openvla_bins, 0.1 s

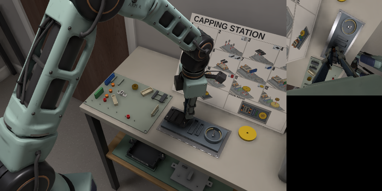R 153 53 894, 6 66 75, 14 74 -66, 12. Base. Camera 775, -6 -67 -74

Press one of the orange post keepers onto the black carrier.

128 129 129 128 128 128 13 128 128 128
